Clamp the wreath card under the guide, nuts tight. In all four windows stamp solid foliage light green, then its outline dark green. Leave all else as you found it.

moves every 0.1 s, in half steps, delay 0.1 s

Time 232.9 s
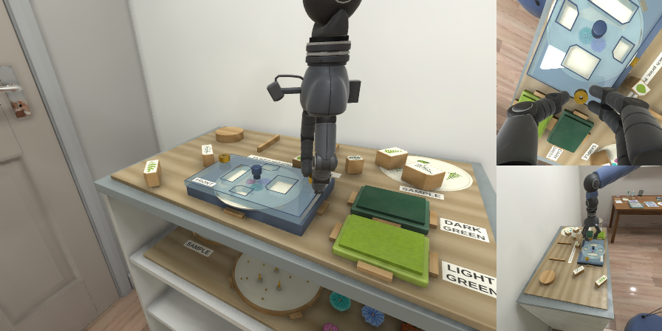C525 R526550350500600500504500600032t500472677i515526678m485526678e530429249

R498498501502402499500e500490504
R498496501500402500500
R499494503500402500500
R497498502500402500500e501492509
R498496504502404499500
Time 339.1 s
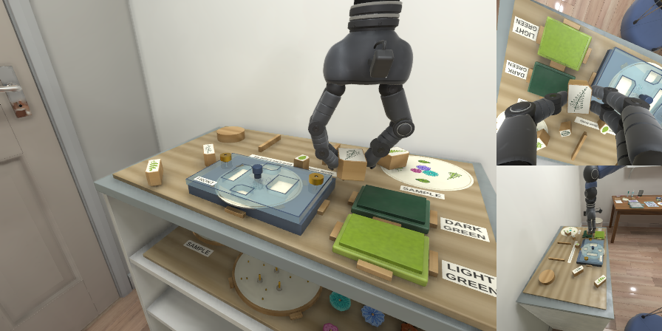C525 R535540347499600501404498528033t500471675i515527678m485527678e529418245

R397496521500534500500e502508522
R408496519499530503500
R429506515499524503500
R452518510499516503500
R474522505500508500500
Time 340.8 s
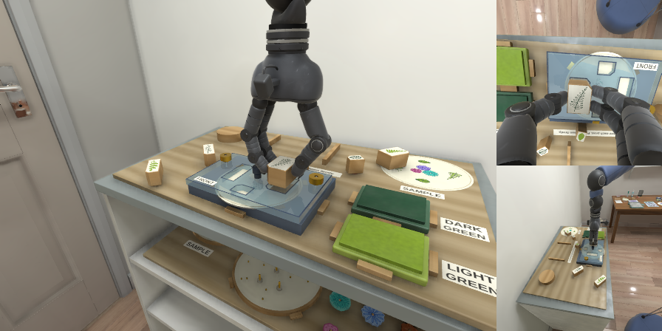C525 R511546353498600502417498555033t500471675i515527678m485527678e530422252

R497504499
R496506500
R496508500
R497506499
R497502499
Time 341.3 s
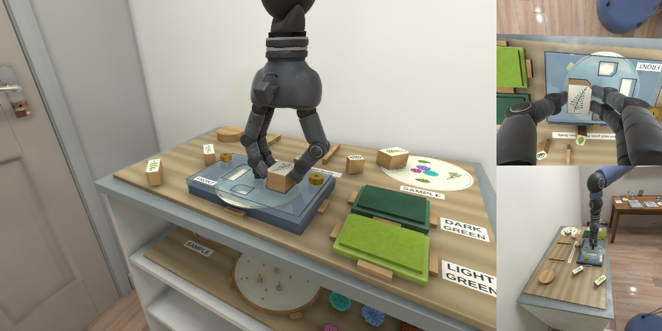C525 R511548353498600502417498555033t500472675i515527678m485527678e530424252

hold
hold
hold
R497504499
R497512499
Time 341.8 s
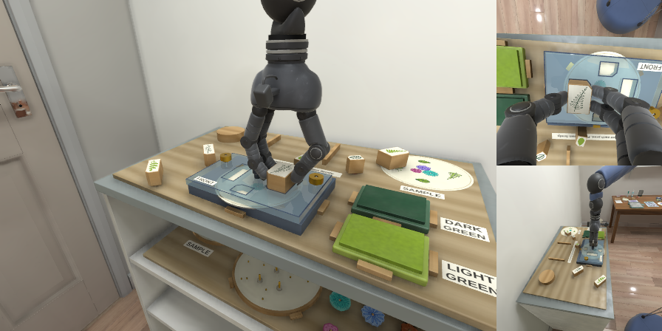C525 R511549353498600502417498555033t500472675i515527678m485527678e530424252

R497514499
R499512498
R499514498
hold
R497514499500500500500
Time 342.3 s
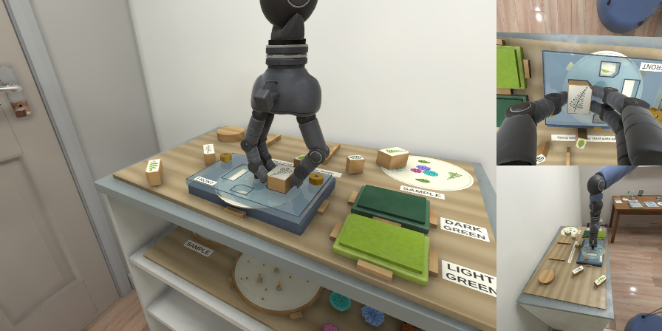C525 R511550353498600502417497555033t500472675i515528678m485527678e530425253

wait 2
R498500497
R499484498e500492493
R502458499500498500500
R508436502500496500500
R531444504500486500500
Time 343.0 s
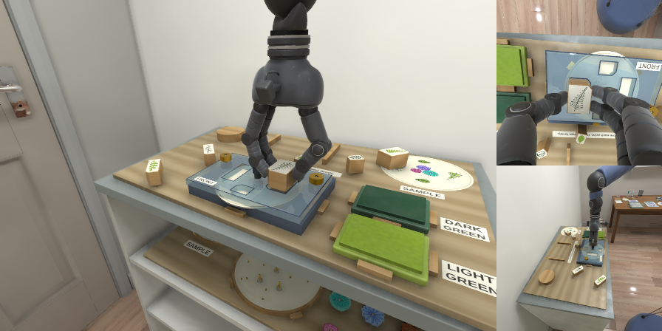C525 R512546353498600502416497554033t500472675i515527678m485527678e530423252

R559468507500476500500e502478499
R587486513500466500500
R603494517500460500500
R611498517499456498500
R610498515501456497500
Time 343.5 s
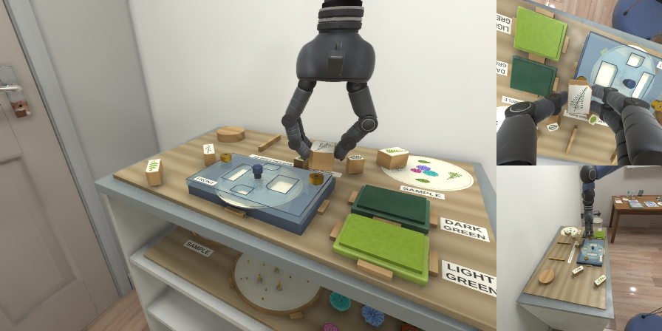C525 R535540356497600501403496526033t500472675i515527678m485527678e530418253

R608496516501456497500
R610496515501456497500e500490545
R611496517501456497500
R608496516501456497500
R602500515501458497500
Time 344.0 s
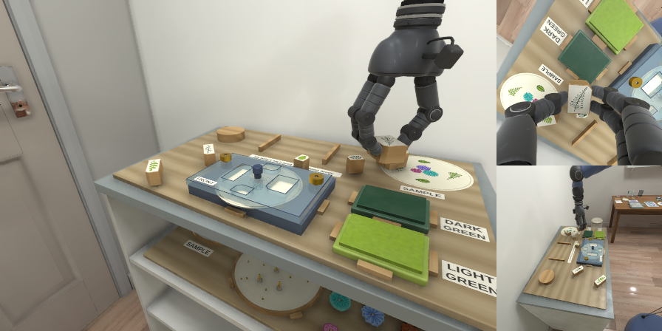C525 R561540359496600500401496490033t500472675i515527678m485527678e530416262

R594504513501462497500
R570524510500472496500
R545546507500482496500
R518560503501490497500
R503558501
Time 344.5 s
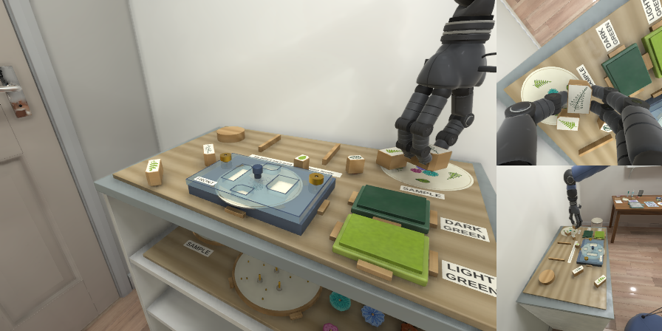C525 R581547362496600499407496465033t500472675i515527678m485527678e529418276

R496544498e497526521
R496526498e499516520
R496508500e498512515
Re499512513
hold
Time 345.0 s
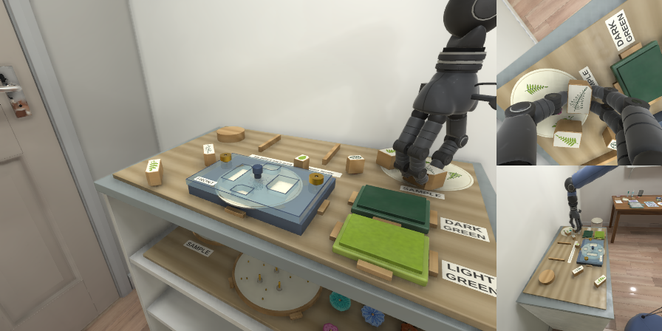C525 R581556362497600500407497464033t500472675i515527678m485527678e528423279

hold
Rt500523492i500481494m500481494
Rt500508498i500493499m500493499
R497494499t500499500i500501500m500501500
Rt500498500i500502500m500502500
Rt500497499i500503499m500503499
R497492499t500497500i500504500m500504500
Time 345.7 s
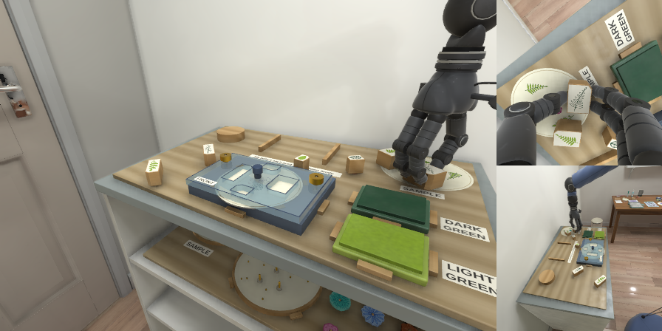C525 R581556362497600500407497464038t500469676i515529678m485529679e528423279

R497480499t500493500i500506500m500507500
R496468500500498500500t500496501
R486460504499488498500t500497501m500503500
R473458510499474498500
R456468521500450500500
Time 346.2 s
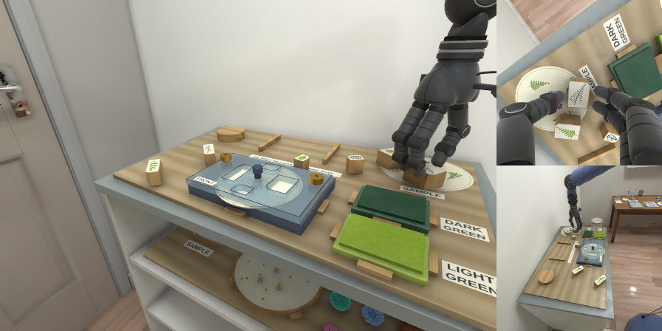C525 R580550363498600499409498458050t500463676i515536678m485536678e529418277

R441486531500430500500
R431496537502418499500
R427498537502414499500e493478530
R432496534502418499500e493474530
R439494532502428499500
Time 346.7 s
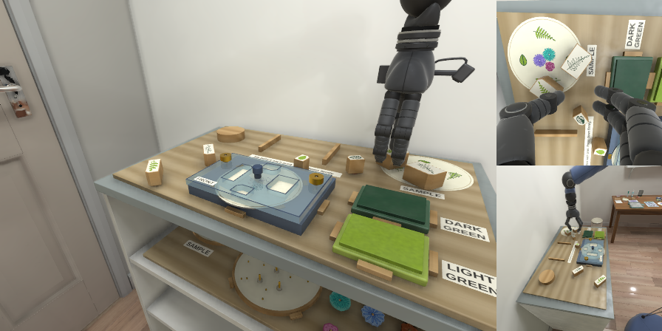C525 R566548370499600499448499415050t500463677i515536678m485536678e528413280

R451496524502440499500
R458496520501452502500e499504513
R471500514501468502500e500520507
R481502507500482500500e500524504
R491504501500492500500
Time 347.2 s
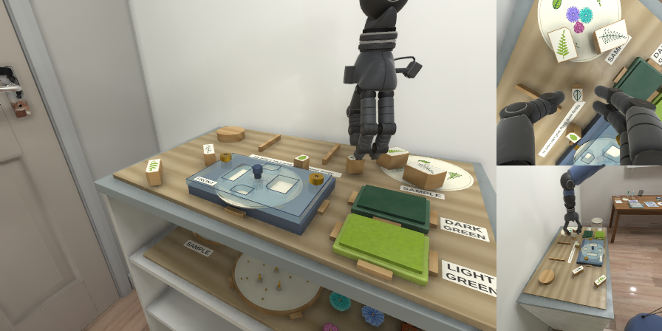C525 R555547377500600500496500400050t500463677i515536678m485536678e527410284

hold
hold
hold
hold
R496504500t500505500i500495500m500494500
R496512500
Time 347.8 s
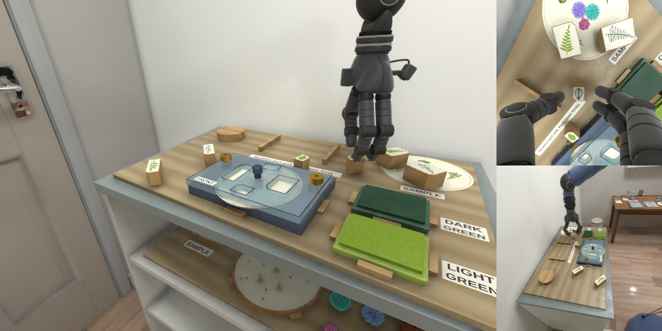C525 R554548377500600500499500400050t500463677i515536678m485536678e527412284

R496522500500498500500t500505500i500495500m500494500
R497528499t500501500i500499500m500499500
R497524499500498500500t500506499i500495499m500495499
R497514499t500503500i500497500m500498500
Rt500505499i500496499m500495499
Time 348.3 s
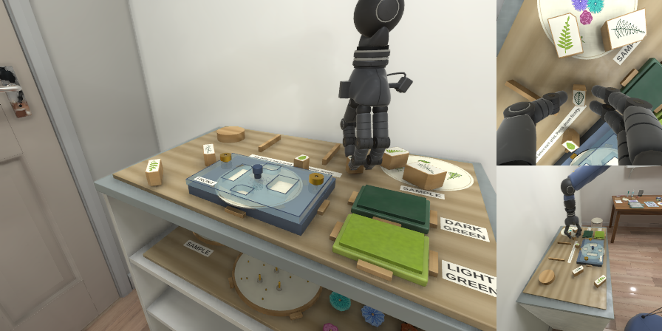C525 R554555378500600500501500400039t500469676i515531678m485529678e527415285

Rt500499500i500499500m500501500
R497496499m500501500
hold
Rt500503500i500497500m500496500
Ri500496500
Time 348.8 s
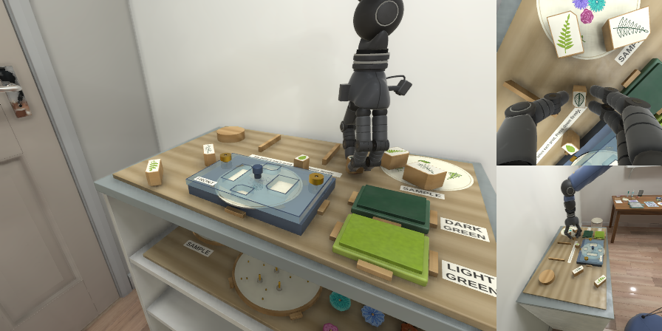C525 R554556378500600500501500400035t500470676i515528678m485528678e527416285

Rm500496500
Rt500504500i500496500m500496500
Ri500496500m500496500
Rt500504500m500496500
Rt500504500i500496500m500496500
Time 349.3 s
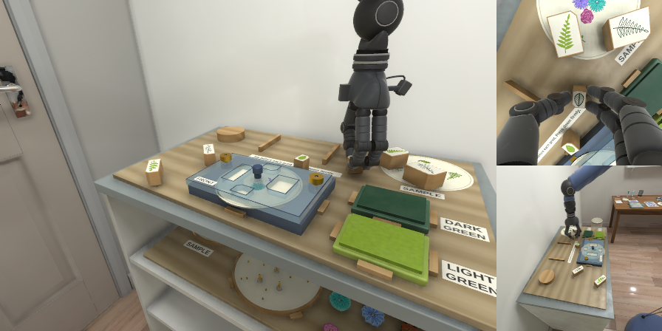C525 R554556378500600500501500400023t500476676i515522678m485521678e527416285

Rt500499500i500496500m500500501
Rt500505499i500497499m500496499
Rt500517494i500488496m500487495
Rt500528487i500481492m500478491
Rt500529485i500478490m500477489
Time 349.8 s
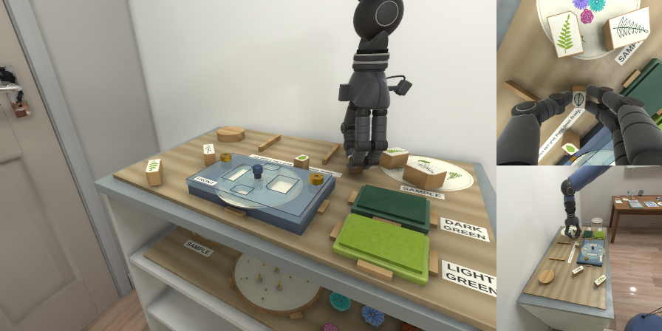C525 R554556378500600500501500400019t500479676i515520678m485520678e527416285

R497494499t500529486i500476490m500475489
R497484499
R496470498500502500500
R497450488500514500500
R498440475499530498500
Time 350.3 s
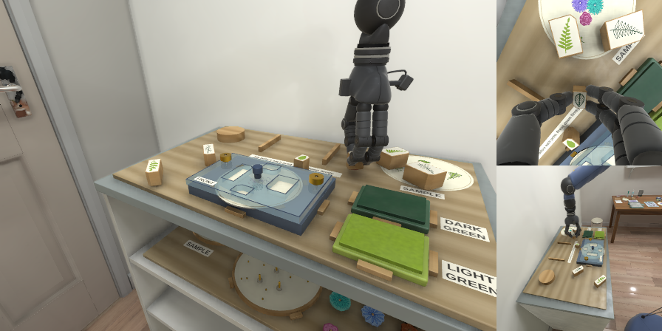C525 R553552377500600500499500400017t500480675i515520677m485519678e527414285

R500456452499554498500
R503478434498576501500e509508440
R504492421498588501500e510516427
R503494422498592501500e507520429
R503496422498592501500e504522431
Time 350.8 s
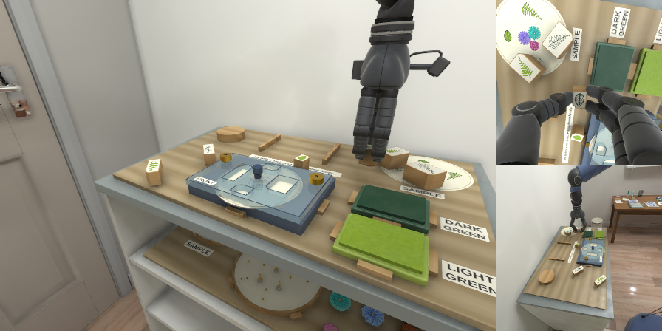C525 R554544362500600500443500418017t500480675i515520677m485519678e529413269

R500500426498588501500e504522431
R502496432498580501500e501518438
R503498441498570501500e502518447
R501508457498552501500e500520467
R499522469500536500500e500522478
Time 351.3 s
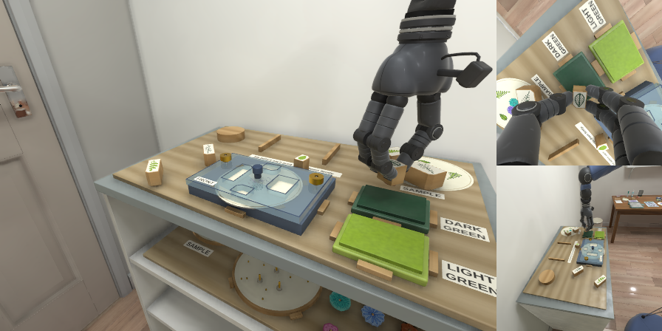C525 R555545345499600500403499476017t500480675i515520677m485519678e530417250

R498530485500518500500e502516499
R497532492
R497526499
R497520499500500500500
hold
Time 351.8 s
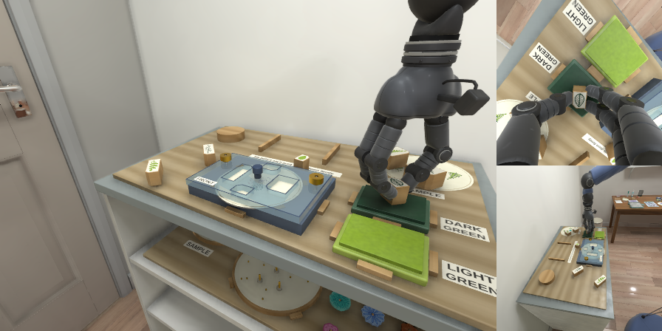C525 R556551342498600500401498488017t500480675i515520677m485519677e530420247

hold
hold
R496504498
R496488498
R493462500500504500500
R487434506500514500500
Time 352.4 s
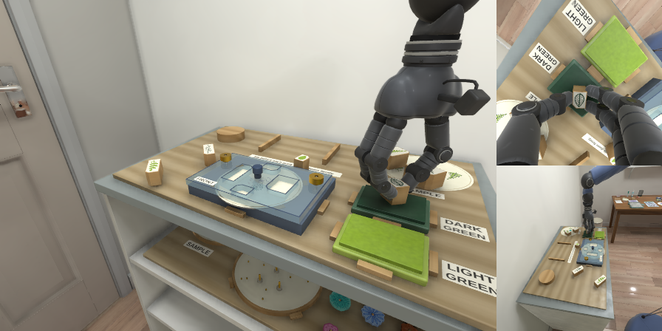C525 R556551342498600500401498488017t500480675i515520677m485519678e530420247

R469436515499536498500
R451454524499556498500
R439478532500572500500
R437492535500580500500e502506522
R436498537498584501500
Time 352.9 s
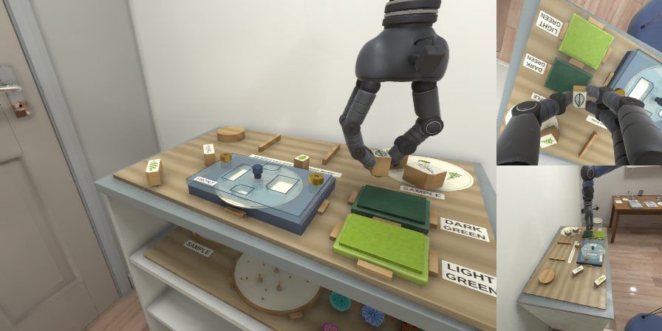C525 R547540347499600501403499525017t500480675i515520677m485519678e530418246

R434496538500584500500
R433496536500586500500
R433496533500584500500e500518526
R434496535501584502500e501512531
R434496535501584502500e500516533
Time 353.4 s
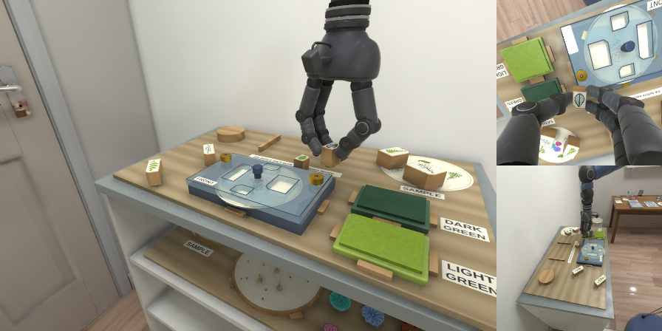C525 R530539357500600501454499589017t500480675i515520677m485519678e530421254

R433496536500584500500e499516536
R434496535500584500500e499516539
R436498534500580500500e499502546
R442496532500576500500
R451502527501564502500e499474546
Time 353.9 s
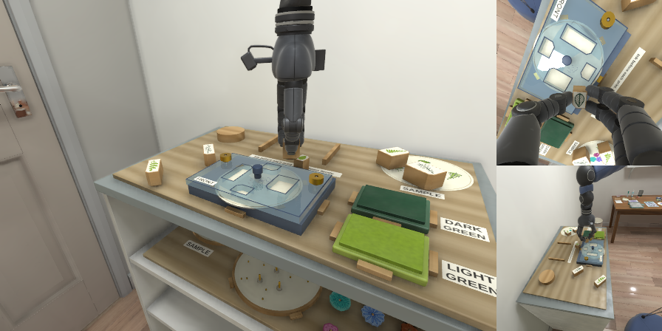C525 R515539366501600502520498598017t500480675i515520677m485519678e530423263

R460512519501550502500e499472539
R475516513500532500500
R488520503500514500500
R496512500
hold
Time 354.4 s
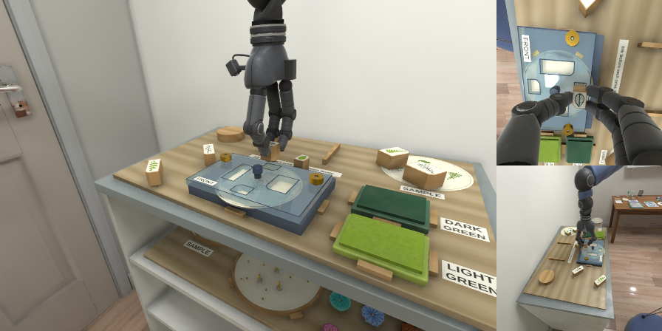C525 R507543371501600501555499583017t500480675i515520677m485519678e529420271

R497498499500500500500
hold
hold
hold
hold
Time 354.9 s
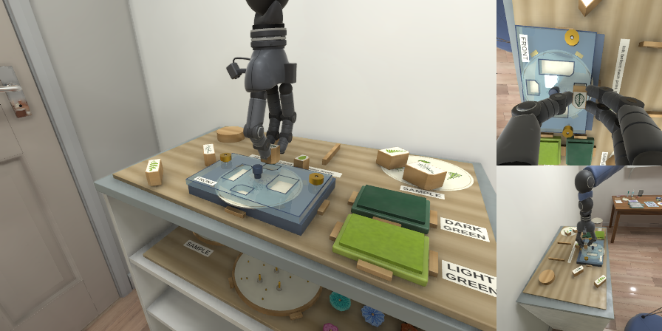C525 R507544371501600501555498583017t500480675i515520677m485519678e529421271

hold
R498504501501500497500
R498510501502500496500
R498510501
R499506498
R497506499
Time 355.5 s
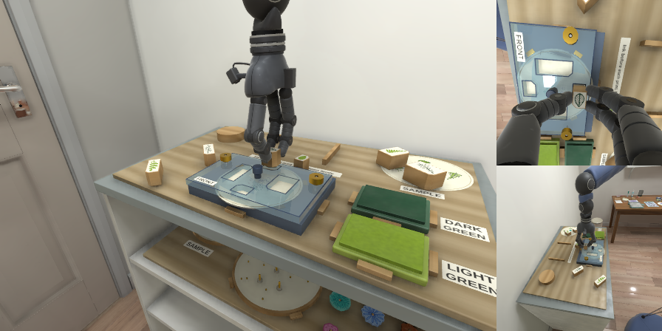C525 R507546371502600502555497583017t500480675i515520677m485519678e529422272

R497506499
R497506499
R497506499
R497504499
hold
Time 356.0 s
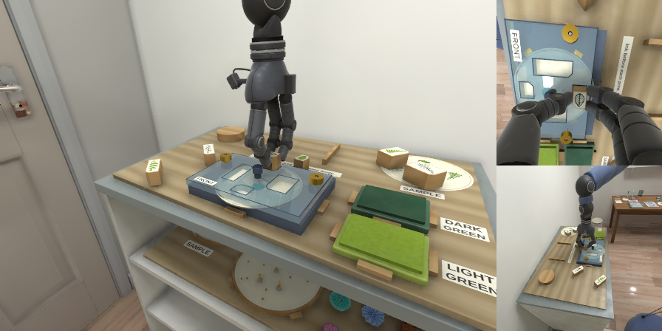C525 R507549371502600502555497583017t500480675i515520677m485519678e529423272

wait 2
R497504499
R497512499
R497514499
R497518499
hold
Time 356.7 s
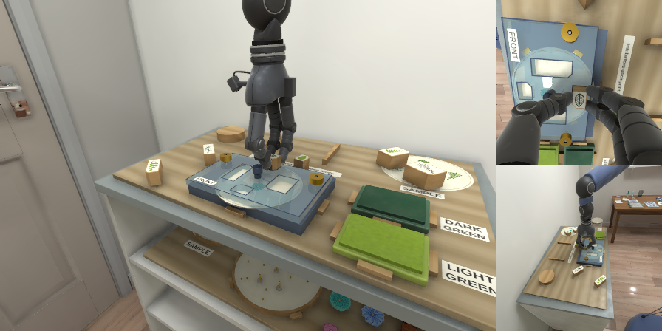C525 R507550371502600502555497583017t500480675i515520677m485519677e529424272

hold
hold
R497506499
R497492499
R499466498500498500500e502480492
R504442495500494500500
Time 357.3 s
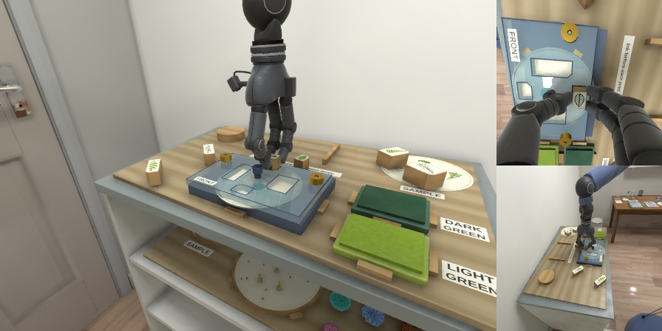C525 R507550371502600502555497583017t500480675i515520677m485519678e529424272

R519442485500480500500
R537464472499464498500
R561482461500446500500
R578494455500432500500e504484443
R588498448500424500500
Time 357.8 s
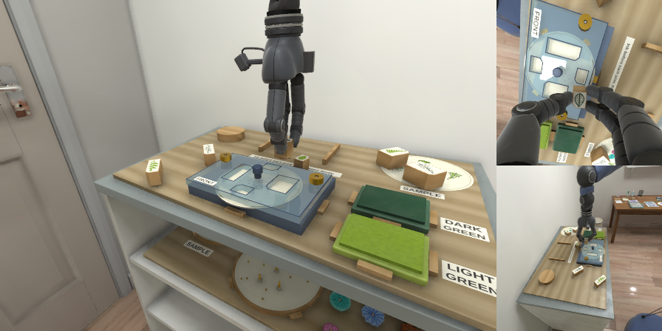C525 R515540366502600503533497594017t500480675i515520677m485519678e530418263

R587498447500422500500
R585498448499422498500
R585498448499422498500e499488458
R582496450499426498500e499486465
R579496452500430500500e499488472
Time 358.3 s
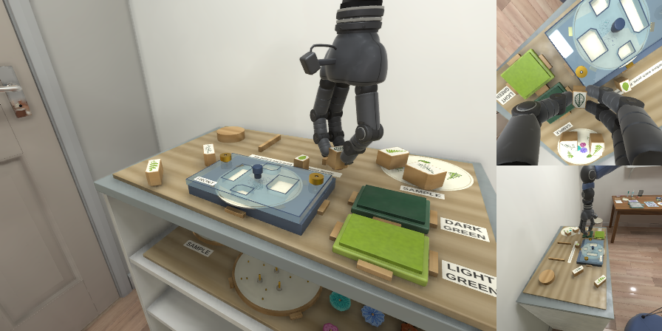C525 R538540352499600503465497594017t500480675i515520677m485519678e530414250

R568500459500438500500
R556510464499450498500
R533528477499466498500
R515544490501482497500
R503548498
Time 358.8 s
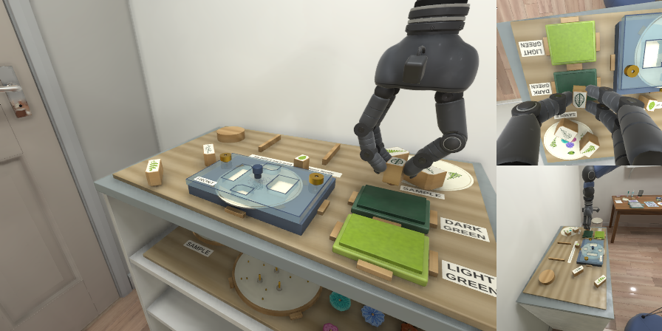C525 R555543342498600502424497565017t500480675i515520677m485519678e529413245

R499538498
R497524499
R496518498
R496516498
hold
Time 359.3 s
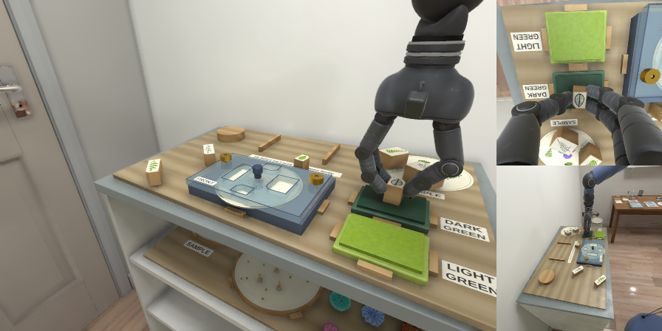C525 R556551342499600502423497563017t500480675i515520677m485519677e530417246

hold
R496504498
R496490498
R492462498498498501500
R486434500500492500500
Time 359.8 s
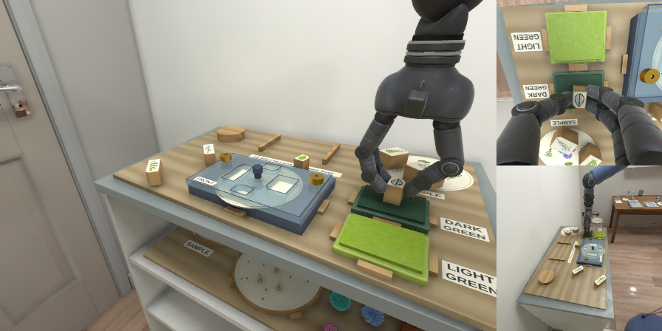C525 R556551342498600502423498563017t500480675i515520677m485519678e530417246

R464432504500476500500
R442450506499460498500e500476496
R418476510497442499500e501484509
R403492512498428501500e501488516
R395498515498422501500e502490518
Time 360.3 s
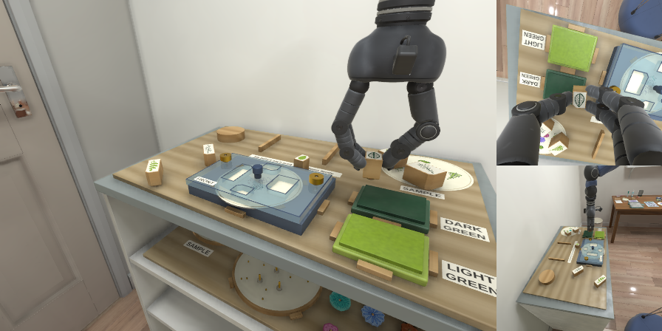C525 R542539343499600501406499533017t500480675i515520677m485519678e529411243

R392500512500420500500e501492521
R391500511500420500500e501494528
R391498511499418503500e501492535
R393498511498420501500
R398500511498424501500
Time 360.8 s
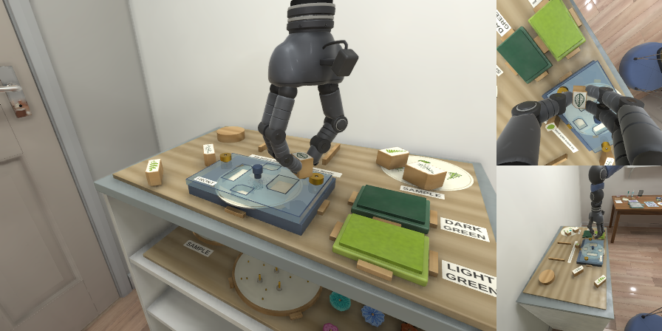C525 R515540347499600499408499461017t500480675i515520677m485519678e530408250

R408498512501432502500
R420500508501442502500e498498534
R438506504500456500500e498498534
R456512505500468500500
R475516502499482503500
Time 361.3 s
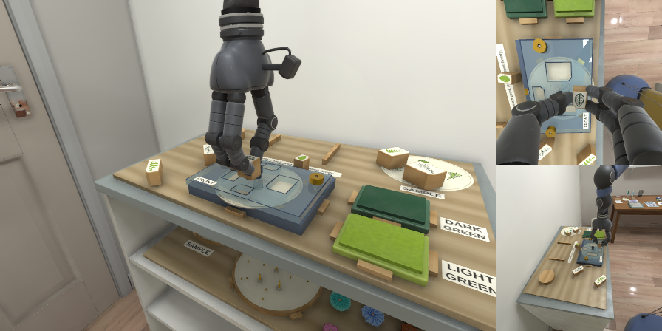C525 R495541349500600499440499420017t500480675i515520677m485519678e530407260

R488518500
R497510499
hold
hold
hold
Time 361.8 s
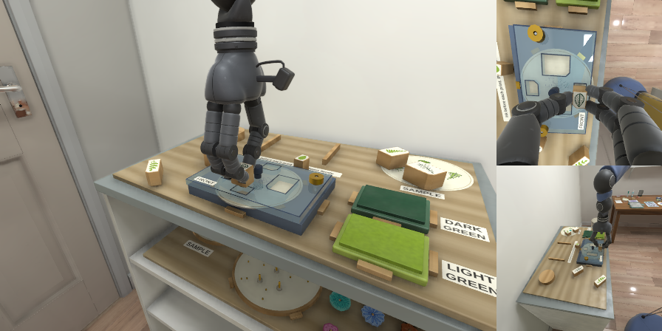C525 R493545350499600498444498417017t500480675i515520677m485519678e530408263

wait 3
R496502498e500514493
R495506496500498500500
R495508496
R497502499
R497506499
